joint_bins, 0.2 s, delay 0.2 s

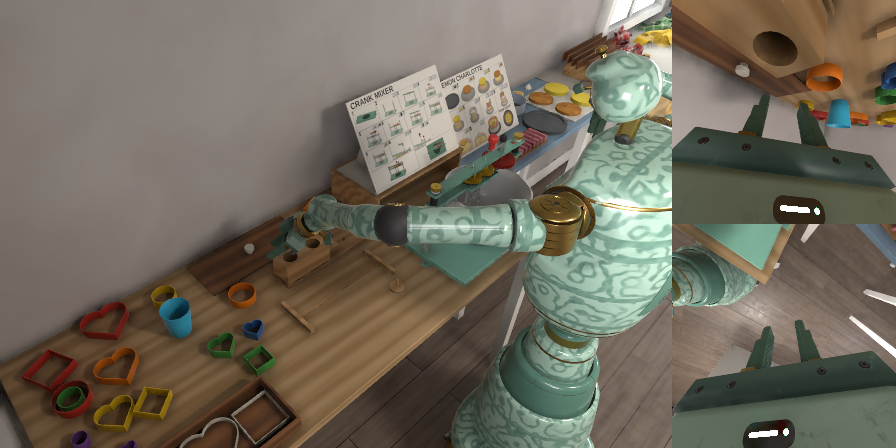R joints 109 103 -84 136 -126 133 -60, 256 -420 1118, -1 2 -100, 70 -71 -2, 31. L joints 91 45 -119 60 -143 51 -107, 659 515 941, 54 46 -71, -64 77 1, 40. Torso joints 373. Base. Camera -250 1109 1943, 56 -51 -65, -67 -74 0

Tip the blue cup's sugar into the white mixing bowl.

128 128 128 129 128 128 129 71 128 128 128 128 128 127 128 92 128 132 171 128
